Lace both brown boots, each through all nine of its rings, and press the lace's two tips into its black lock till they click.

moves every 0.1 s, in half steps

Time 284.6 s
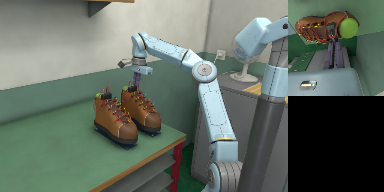C521 R495596527491599491429500570004e564570490

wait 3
R500500500500500500510
R499500499500500500507
hold
hold
R503502503504500496500
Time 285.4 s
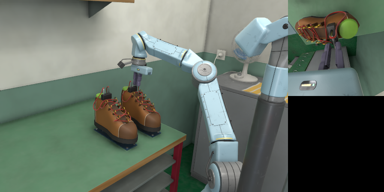C521 R495596527491599491429500570013e564570490

R507504510515500487500
R506502511518500484500
R506500506510500490500
R504502501
hold
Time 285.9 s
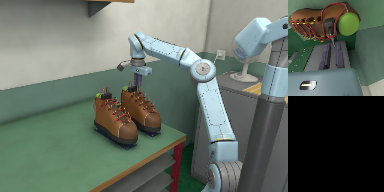C521 R496596529500600500429500570013e562568488

hold
R500500500500500500487
hold
hold
hold
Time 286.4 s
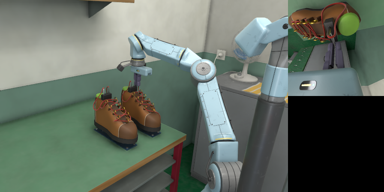C521 R496596529500600500429500570005e562568488

hold
hold
hold
hold
R506486506506500497500
R513470515511502497500
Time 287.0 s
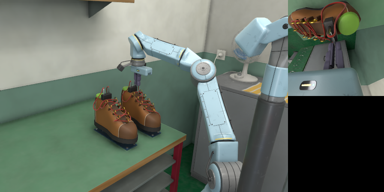C521 R497595529501600501429500570004e562568487

R526452528527504501500
R543444542538506507500
R554458533541504512500
R560484522538504515500e597460455
R562504508531504514500e594456438
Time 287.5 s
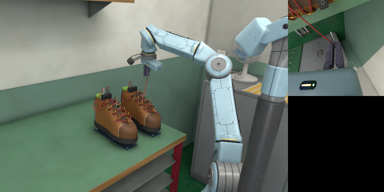C521 R509585537495594533433472569005e577559479

R562518497527504512500e584456426
R559530491524502510500e566458419
R542538477520502505500e543462419
R517542463517502503500e518472436
R487548453511502500500
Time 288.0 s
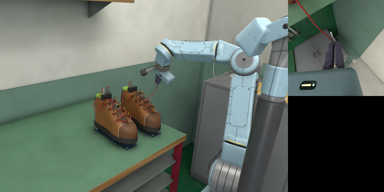C521 R521594532490584553438453562005e592549458

R470548448506502497500
R466538461503502497500
R476522476501502499500
R489510492
hold
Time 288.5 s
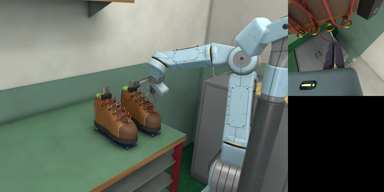C521 R514602524492582556438452562005e588547454

hold
R500500500
hold
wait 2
R499500499499498501500
R494502497496496504500
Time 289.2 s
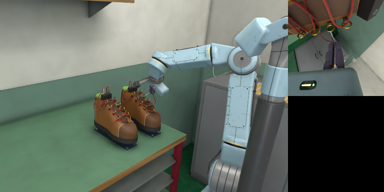C521 R514602523491583555438452562005e588547455

R490506496490492507500
R489510497483488514500
R490510499480486520500
R491510497482486519500
R489508494483486517500
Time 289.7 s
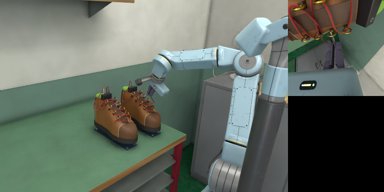C521 R511605523473587540438452562005e596552464

R489506494487490513500
R491504494492494509500
R491502492496496504500
R493500493
R493500493
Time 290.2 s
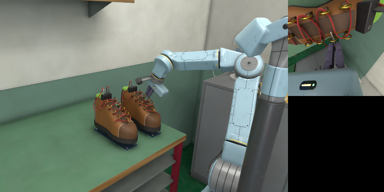C521 R509605521466588534438452562005e599555468

R496502496
R497502497
hold
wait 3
R499500499
hold
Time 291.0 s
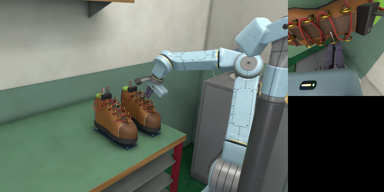C521 R508605520466588534438452562005e599555468

R499500499500500500510
R500500500500500500506
hold
hold
R500496500500500500509
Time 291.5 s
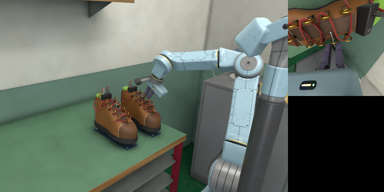C521 R508605520466588534438452562012e599555468

R503482494e507502499
R504470487500500500510e506496489
R488478477504504496500e481480473
R469496469510508490500e453472465
R466520481510508490500e450480479
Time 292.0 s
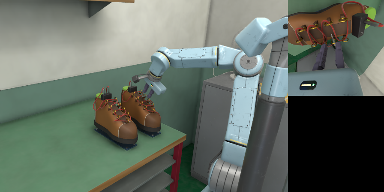C521 R505601515470588538438452562023e594552463

R479534504507506493500
R493526510503502497500
R500510500499498501500
R504500499
hold
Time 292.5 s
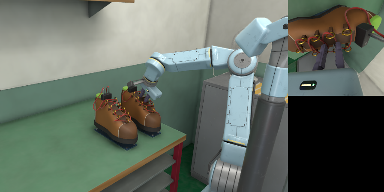C521 R502606516473587540438452562023e591551464

hold
R501500501500500500477
hold
hold
hold
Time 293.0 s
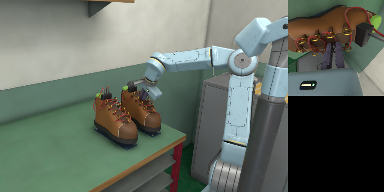C521 R503606516473587540438452562009e591551464

hold
hold
hold
hold
R500502492503474497500
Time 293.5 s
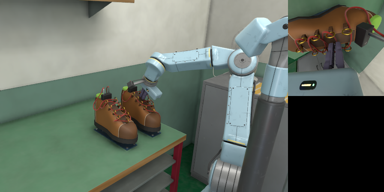C521 R503606516473587540438452562005e591551464

R497502483500450497500
R497496480485454507500
R493492479469470517500
R494488477465476522500e543562570
R496484476468480519500e533556561
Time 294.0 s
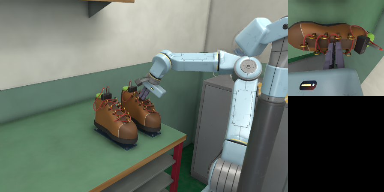C521 R501605510454588513424453544005e602563478

R500476483480488511500e516528530
R499470493494498500500e496498501
R493468516497510483500
R483468537493518468500
R479466547493522462500
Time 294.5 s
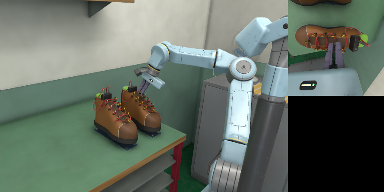C521 R500597512460592503422464551005e595562480

R479470547495522462500e387490501
R479478544495520465500e391510519
R476486544494520466500e390522524
R476494536495520468500e396524518
R478512523496516473500
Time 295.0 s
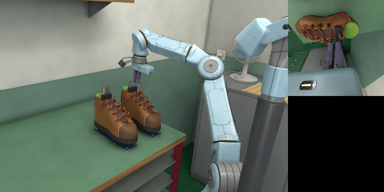C521 R495591522489599501425491565005e565564483

R482524510498510482500
R490524499
R496518493
hold
hold
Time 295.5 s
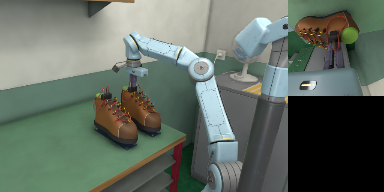C521 R491596523500600500429500570005e559566484

hold
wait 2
R500500500500500500510
R500500500500500500507
hold
hold
